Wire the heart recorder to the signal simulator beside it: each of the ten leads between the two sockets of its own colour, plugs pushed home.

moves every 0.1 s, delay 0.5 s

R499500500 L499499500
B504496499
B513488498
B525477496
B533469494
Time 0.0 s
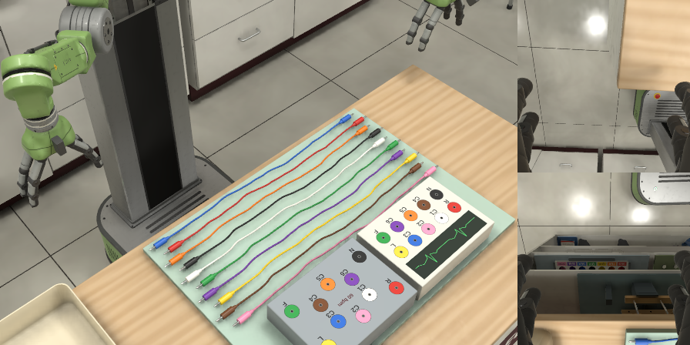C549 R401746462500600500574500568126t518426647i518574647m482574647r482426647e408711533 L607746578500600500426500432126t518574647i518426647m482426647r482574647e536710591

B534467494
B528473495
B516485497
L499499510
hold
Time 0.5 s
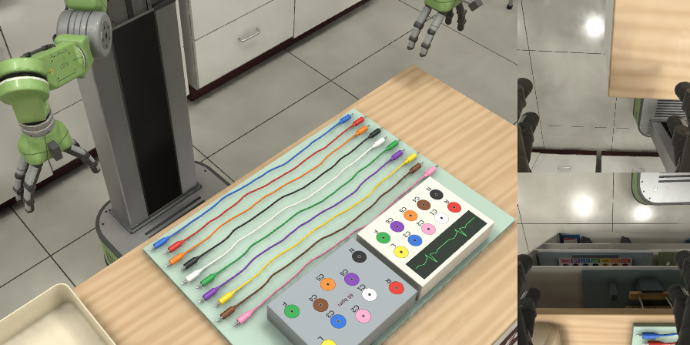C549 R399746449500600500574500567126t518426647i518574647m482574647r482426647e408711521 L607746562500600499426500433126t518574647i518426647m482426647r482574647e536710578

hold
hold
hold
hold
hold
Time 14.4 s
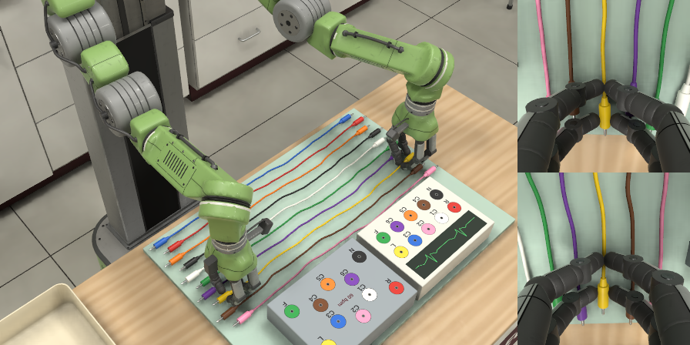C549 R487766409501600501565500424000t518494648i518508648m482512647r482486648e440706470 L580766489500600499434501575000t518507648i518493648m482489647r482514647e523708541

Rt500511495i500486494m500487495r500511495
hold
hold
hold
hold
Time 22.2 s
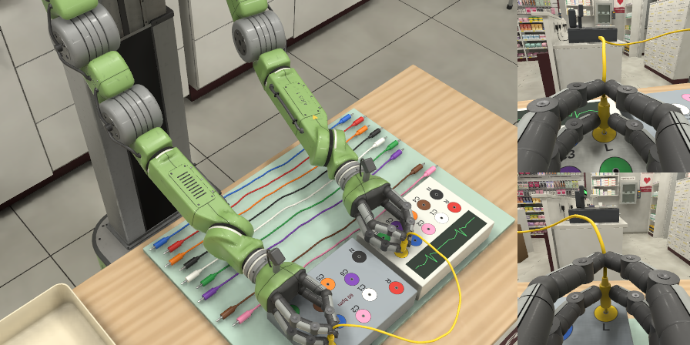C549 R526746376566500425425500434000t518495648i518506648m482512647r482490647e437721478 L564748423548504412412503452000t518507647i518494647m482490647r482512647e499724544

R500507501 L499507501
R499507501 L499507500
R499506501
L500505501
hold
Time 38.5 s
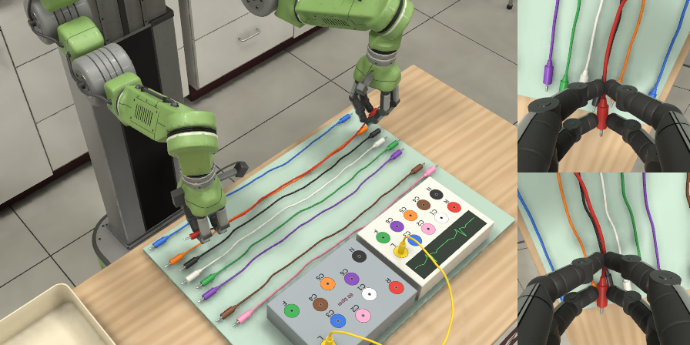C549 R481745427506600503538501408000t518495647i518507648m482509647r482487647e429701485 L564745502496600494411499546000t519507648i518494648m482488647r482510647e507700556

R537479475499523489500 L523479471489475500500
R538479476498524489500 L522480471489475499500
R538481477497524488500 L521480472489475498500
R538482478496523488500 L520482472488475496500
R539483479495522487500 L519483471487475495500
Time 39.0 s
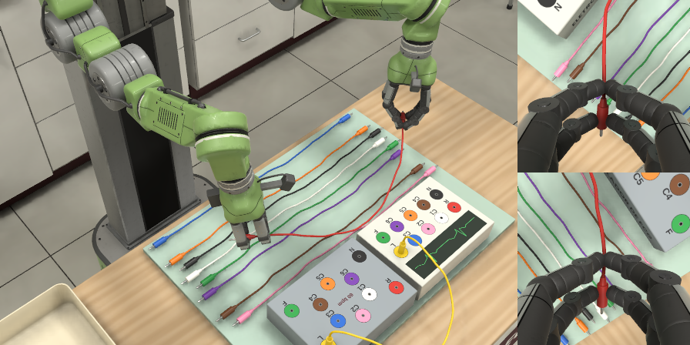C549 R503733414523597500498501400000t518495647i518507648m482509647r482487647e440692473 L577733485500597477400500501000t519507648i518494648m482488647r482510647e518691548

R541484481493522487500 L518484470487476493500
R542487484492521486500 L517486470486477492500
R545491488489518484500 L515492469485479490500
R547497492487515482500 L513497469483482487500
R546507502485509481500e507512509 L507507472481488484500e483535501
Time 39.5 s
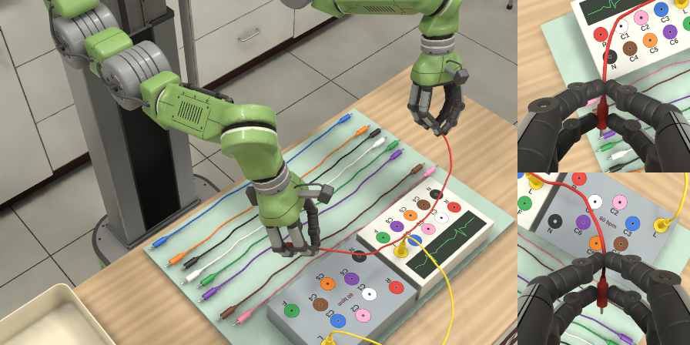C549 R524724401539591483459501409000t518495647i518507648m482509647r482487647e448686467 L589724469517590461409499458000t518507648i518494648m482488647r482510647e521688543

R543515510483502479500 L501515476480495482500
R535522515481498478500 L496523483480500481500
R526526515481496477500 L494525488479501480500
R515527513482497477500 L493528494479501480500
R506529510482498477500 L493529498478501480500
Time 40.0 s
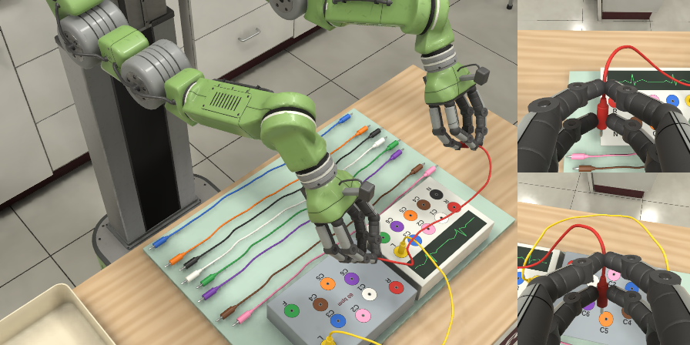C549 R548722397555572457438501422000t518495647i518507648m482509647r482487647e455689472 L596722453547571447426499433000t518507648i518494648m482488647r482510647e517696541

R499528508482499477500 L493530503479501480500
R494527506483499478500 L492529506480501481500
R492521505486500482500 L493524507484500485500
R493516504490500487500 L495517506489500489500
R495507503494500493500 L497508503494500493500
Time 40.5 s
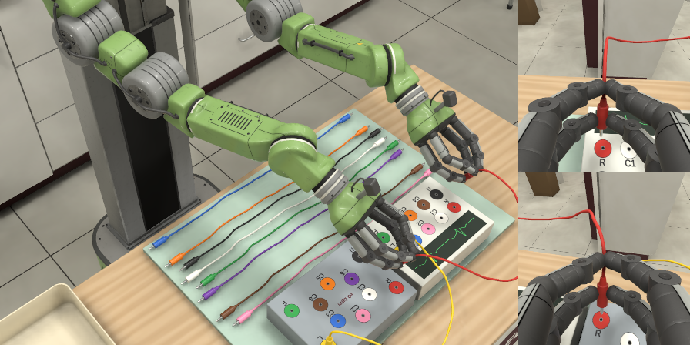C549 R559732402576535445441501419000t518495647i518507648m482509647r482487647e449708482 L595732448562535429425499434000t518507648i518494648m482488647r482510647e506716550

R497503502 L497504502
hold
hold
hold
Re500504500 Le501498498
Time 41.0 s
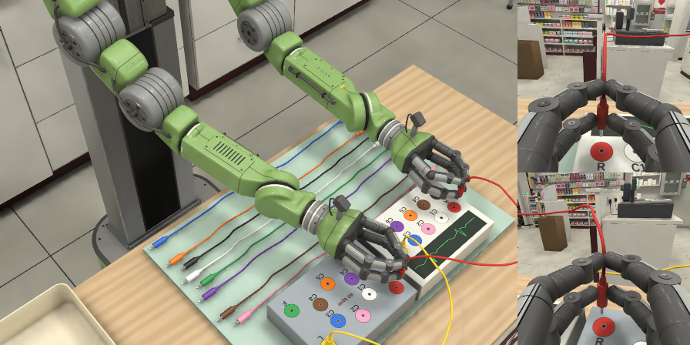C549 R558741403581503441441501419000t518495647i518507648m482509647r482487647e447716484 L593742449566503425425500434000t518507648i518494648m482488647r482510647e502724554

hold
hold
hold
hold
R500504502497500501500 L499504501499500502500
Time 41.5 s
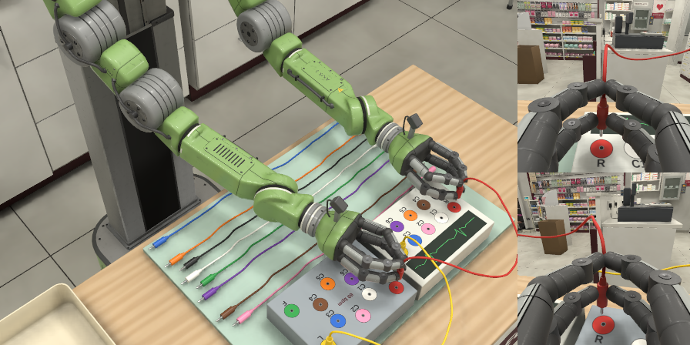C549 R558741404581502441441500419000t518495647i518507648m482509647r482487647e447717484 L593742450566502425425500434000t518507648i518494648m482488647r482510647e502724554

R500508502494500501500 L500508500498500504500
R500510501495500501500 L500510500498500503500
R499508501497500501500 L500508500
R499507501 L499507501
R499506501 L499506501
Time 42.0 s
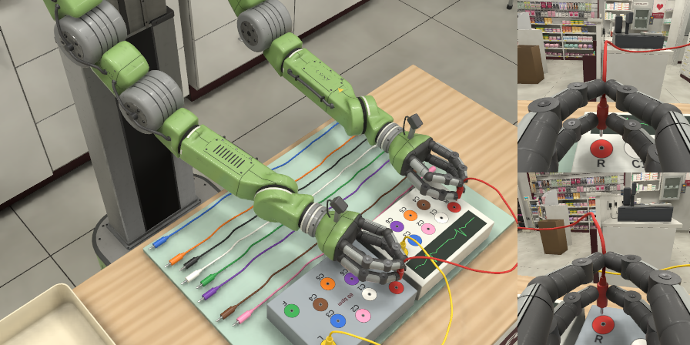C549 R558741404581502441441499419000t518495647i518507648m482509647r482487647e447717484 L593743450566502425425499434000t518507648i518494648m482488647r482510647e502724554

L499504501500500501500
hold
hold
hold
R499503501 L499503500
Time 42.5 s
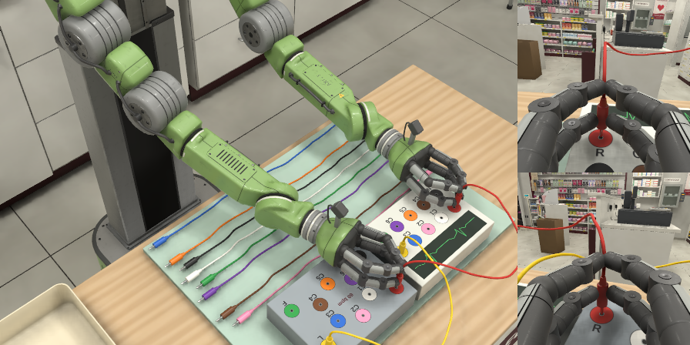C549 R558746404581499441441494419000t518495647i518507648m482509647r482487647e449716482 L593748449566502425425496434000t518507648i518494648m482488647r482510647e503724553

R499506501 L499505500
R499507501 L499507501
R499507501 L499508501
R499506500 L499507501
hold
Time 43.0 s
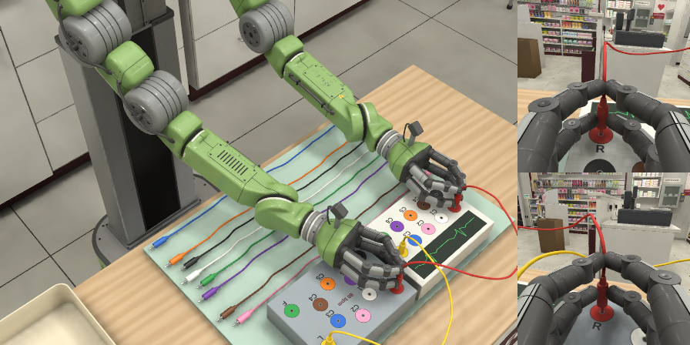C549 R558746404581499441441494419000t518495647i518507648m482509647r482487647e449716482 L594748449566503425425495434000t518507648i518494648m482488647r482510647e504724552

hold
hold
R499502501500500500500i500488494m500489495 L499502500500500500500t500491496m500510496r500490496
R499500501t500503497i500494496m500494497r500507497 L499500501t500496497i500506496m500506497r500494497
Rt500494499i500503498m500502499r500501499 Lt500504499i500496498m500500499r500502499
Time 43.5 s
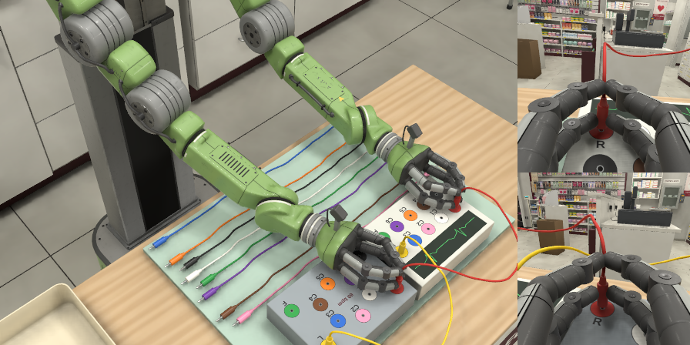C549 R558748404581499441441494419000t518495647i518507648m482509647r482487647e451715481 L593749449566502425425495434000t518507648i518494648m482488647r482510647e504724552

R499499501t500489499i500509499m500507499r500497499 L499499501t500509499i500490499m500496500r500506500
R500496501502500500500t500489500i500510500m500507500r500496500 L499494500501500499500t500510500i500489500m500496500r500507500
R501490500504500500500 L500488499502500499500t500507500m500496500
R502486499505500500500t500498500r500498500 L501483498502500498500i500496500m500498500r500503500
R501488499505500500500i500501500m500501500 L501484498502500498500
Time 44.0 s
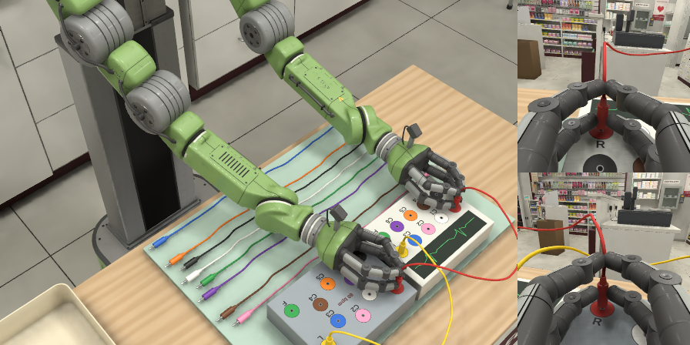C549 R558748404581499441441494419000t518492646i518508646m482511647r482487647e450716481 L594749449566502425425495434000t518509647i518493646m482487647r482511647e504724552

R500492499504500500500 L500491499r500499500
Lt500499500r500499500
L499499501
hold
Lm500501500
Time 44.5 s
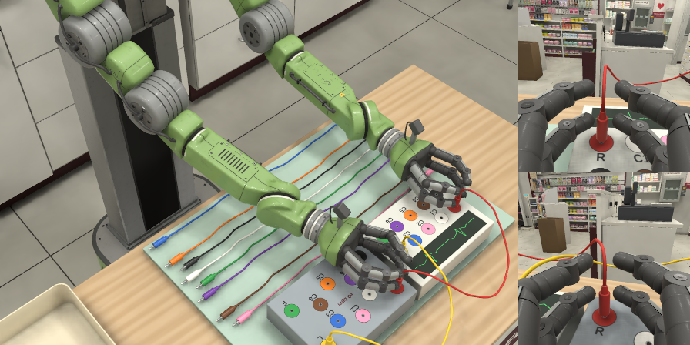C549 R559744403581503441441499419017t518483646i518517647m482517647r482483647e449716482 L594744449566503425425499434018t518517647i518483646m482483647r482517647e503723552

Rt500504500i500495500m500495500r500505500 L499499501501500500500t500495500i500505500m500505500r500495500
R499499502499499500500 L500499501501499499500
Rt500504500i500495500r500505500 Lt500495500m500505500r500495500
Rt500504500i500495500m500495500r500505500 Lt500495500i500505500m500505500r500495500
Rt500504500i500495500m500495500r500505500 Lt500495500i500505500m500505500r500495500
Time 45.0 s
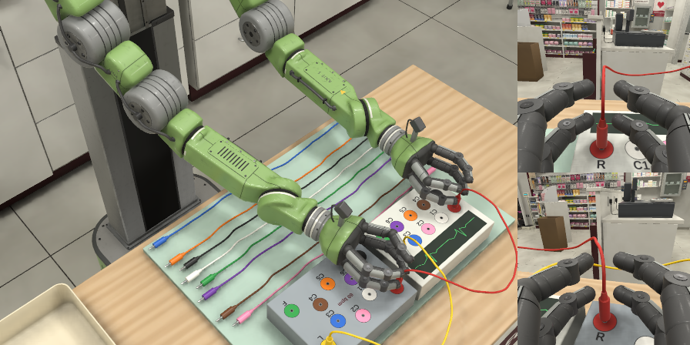C549 R559744403581504441441500419017t518484646i518517647m482517646r482483647e449716482 L594744449566503425425499434017t518516647i518483646m482483647r482516647e503723553

Rt500504500i500495500m500495500r500505500 Lt500495500i500505500m500505500r500494500
Rt500504500i500495500m500500499r500501500 Lt500496500i500505500m500501500r500500499
Rt500504500i500496499m500500499 Lt500499499i500502499m500504498r500496498
Rt500500499i500498499m500497499r500504499 Lt500493496i500510495m500513494r500487494
Rt500506497i500489495m500487496r500513495 L499500500t500485491i500522487m500524487r500475487
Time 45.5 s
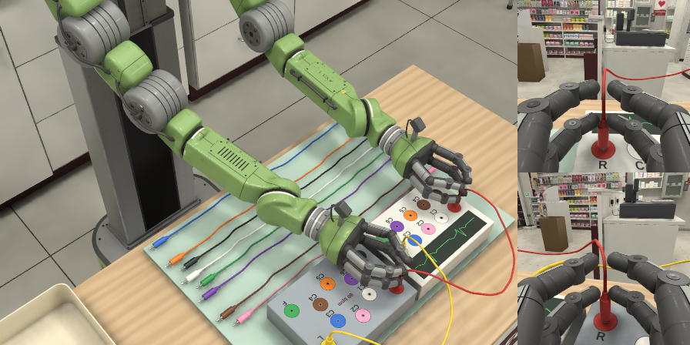C549 R559744403581503442442499418004t518490646i518510647m482511647r482490647e449716482 L595744449566503425425501434002t518508647i518490647m482490647r482510647e503723552

R499500500i500489495m500486495r500514494 L499501501t500477486i500532479m500535478r500465478
R499501500t500515492i500478487m500475487r500525486 L499502501m500535478r500465478
R499504501t500523487i500468478m500465477r500535477 L499505501
R498507501t500522487 L498508501
R498512502 L498513502
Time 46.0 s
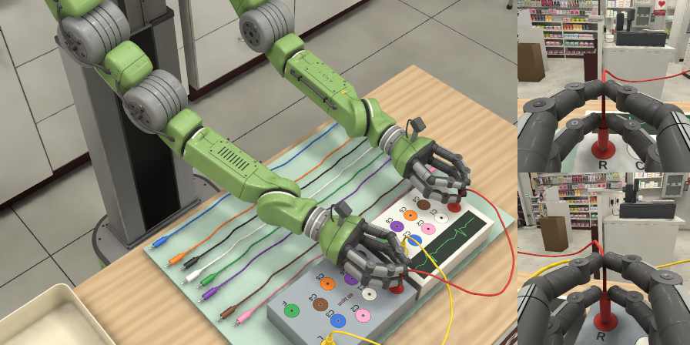C549 R559744403582503442442500418000t518493646i518506646m482510647r482491647e449716482 L595744449566503425425500434000t518505646i518494646m482491647r482509647e503723552

R498517502m500466478 L498517502
R498520502 L498521502
R498521501 L499521501
R498522501 L499522502
L499522502
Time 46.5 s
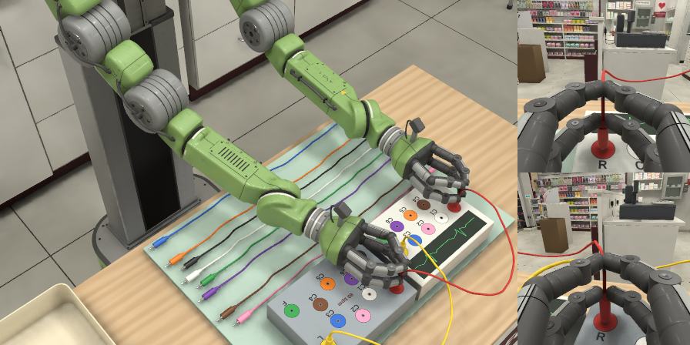C549 R559745403582502442442500418000t518495645i518504645m482509646r482492647e450715482 L594745449566502425425500434000t518504645i518494645m482492646r482508646e504723552

hold
hold
Rt500526483i500463472m500460471r500540470 Lt500474483i500537473m500540471r500460471
Rt500530478i500458464m500454463r500546462 L500522501t500470478i500542465m500546463r500454463e500497501
Rt500531477i500457462m500454461r500547460 Lt500469477i500543464m500546461r500453461e501493499
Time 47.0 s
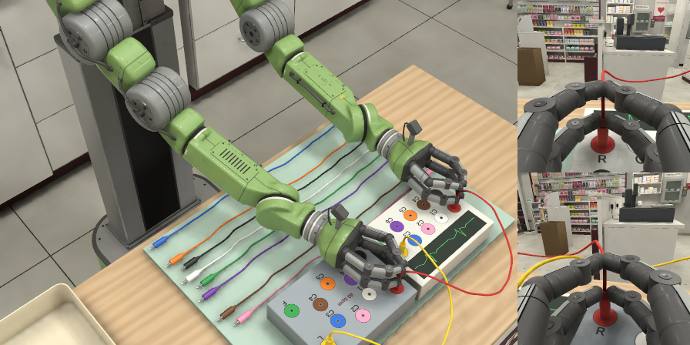C549 R559745403582500442442500418000t518495645i518504645m482509646r482492647e452713480 L594745449566500425425500434000t518504645i518494645m482491646r482508646e505723550

Rm500453461e499502501 L500522501504500503500e502489498
Re497508502 Li500543463m500546461e502487497
Re497508502 Le503486496
Re498504501 Le504485496
Re498504501 Le505485495
Re498504501 Le505484494
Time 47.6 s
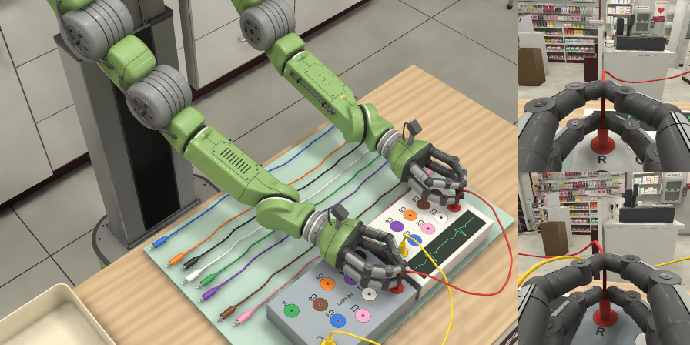C549 R559745403582500442442500418000t518495644i518504645m482508646r482492646e453712479 L594745449566500425425500434000t518503645i518494645m482492646r482508646e506720550

R499520501502500503500t500530479i500457463m500454462r500546461 L499520501t500470478i500543464m500546462r500454462e505486494
R499511501501500502500t500521486i500467475m500463474r500537473 L499511501502500501500t500479485i500533476m500537474r500463474
R499501501500500500500t500503497i500490493m500487492r500513492 L499502501500500500500t500497497i500510494m500513492r500487492
R499500501t500490502i500510501m500506500r500494500 L500500501500500499500t500511502i500492501m500494500r500506500e495506506
R499500501t500489502i500512502m500508501r500491500 L499500501t500512502i500489502m500491500r500509500
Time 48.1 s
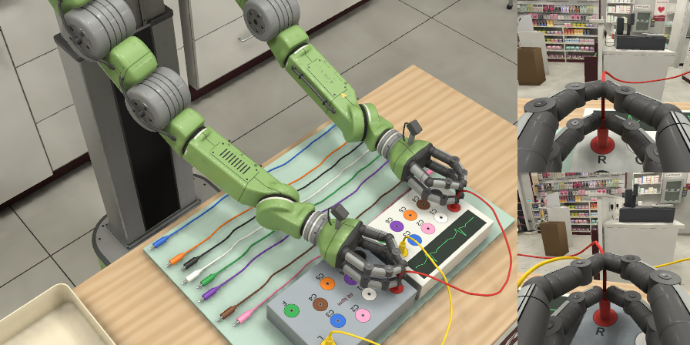C549 R559745404582500442442500418000t518495644i518504645m482508646r482492646e452714480 L594745449566500425425500434000t518503645i518494645m482492646r482508646e508711547

Rm500509501r500490501 Lm500491501r500510501
R497497503i500507501m500508501r500492501 L497497503500500500500m500493501r500508501
R492493506501500501500m500503500r500497500 L493493507501500502500m500498500r500502500
R487490511503500504500m500499500r500501500 L489490513504500504500r500499500
R482484512506501509500m500498500 L486483516508500507500m500501500
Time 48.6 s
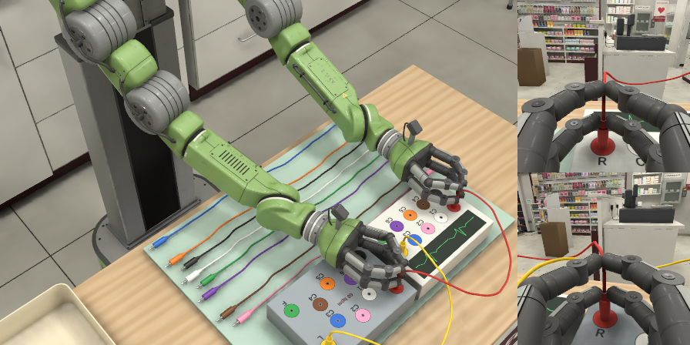C549 R559746403581500442442500419010t518486646i518512646m482514646r482486646e450716482 L594746449567500425425501433010t518514646i518488646m482486646r482514646e507711548

R482478513509500512500 L486478516511500510500m500501500
R485479509508500511500 L490480512511500510500
R491487505506500509500e496501502 L495487506508500507500e501457498
R495493500505501507500e500501499 L497492500506501505500e504463495
R496494499505501506500e501501499 L498493499505500505500e502478497
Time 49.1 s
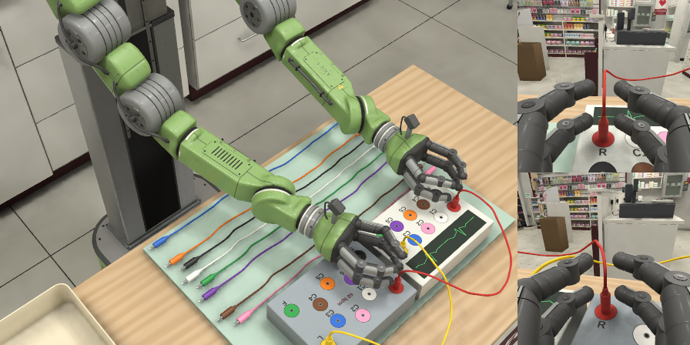C549 R554741407581510442442500419017t518483647i518516646m482517647r482483647e442721487 L590741454566511426425501434016t518517647i518484647m482483646r482517647e502708554

R494494500504500506500 L500493503506499505500e498494502
R493490501504500506500 L499490506506498504500e496502504
R492490502504501506500 L497489507505499504500e496505504
R493491501504501506500 L497491505505500505500e498504502
R489489495507502510500e502496497 L502487503509499508500e504499497
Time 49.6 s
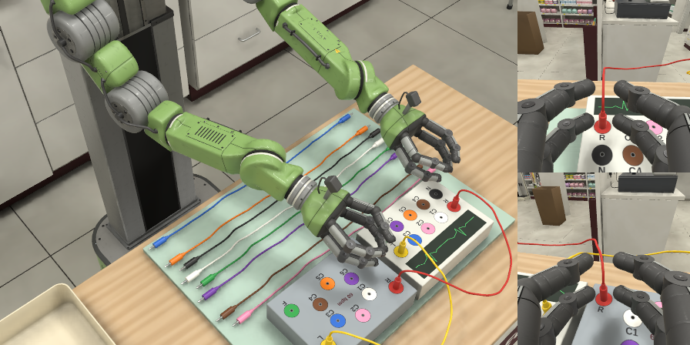C549 R550736409578527443441500419017t518483647i518516646m482517647r482483647e438723490 L588736456563527427424500434016t518517647i518484647m482483646r482517647e500693556

R481483485513504516500 L508482503515498514500
R473480477517503521500 L514480504520500518500e524485479
R468483473518499523500 L515485505522505518500
R465493476516492523500 L513493507521512516500e538486475
R466498480514486522500 L509499509519518514500e539492478
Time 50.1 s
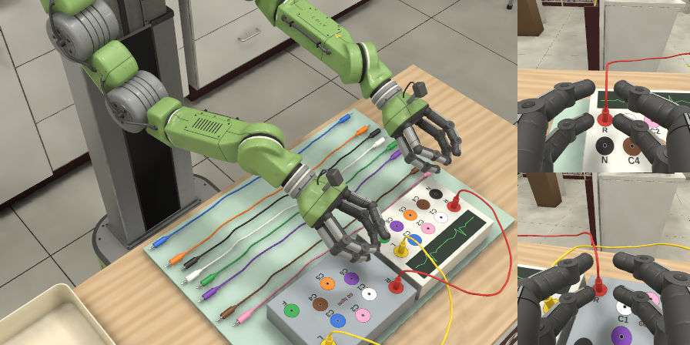C549 R546732409573540445440499420017t518483647i518516646m482517647r482483647e439721488 L587732459561541432426501433016t518517647i518484647m482483646r482517647e499693558

R468504485512481520500 L505505511517523511500
R470506489510478519500 L502508511516525508500
R471510492508476518500 L500511511515526506500
R472511494506475517500 L498512511514527505500
R474513496504475517500 L497513511513527504500
